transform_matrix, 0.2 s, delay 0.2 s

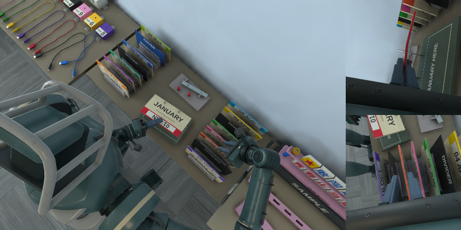R 440 -288 947, 0 50 -87, 100 0 0, 21. L 356 -15 856, 93 -36 -9, -11 -2 -99, 5. Base. Camera 154 -236 1807, 26 20 -95, 69 -72 4
right matrix: -0.003 1.000 -0.001 0.440 0.866 0.003 0.500 -0.288 0.500 0.001 -0.866 0.947; gripper: 0.021
left matrix: -0.357 -0.105 0.928 0.356 -0.933 -0.016 -0.360 -0.015 0.053 -0.994 -0.092 0.856; gripper: 0.005
base: 0.000 0.000 0.000

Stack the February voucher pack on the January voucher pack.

right matrix: -0.004 1.000 0.000 0.440 0.866 0.003 0.501 -0.288 0.501 0.002 -0.866 0.938
left matrix: -0.357 -0.104 0.928 0.355 -0.933 -0.019 -0.360 -0.015 0.055 -0.994 -0.090 0.848; gripper: 0.000
